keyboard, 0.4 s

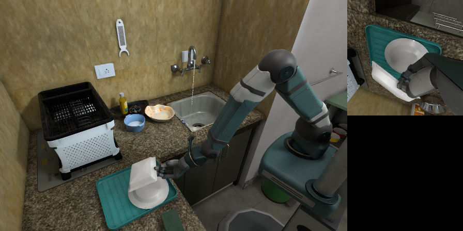R -66 628 510, -100 -1 -4, 0 99 -11, 0, tips 18 44 122, 22 55 125, 9 55 126. Base. Camera 762, 0 57 82, 100 -1 0

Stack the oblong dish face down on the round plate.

> d4 f36 s5 i1 q1 l5
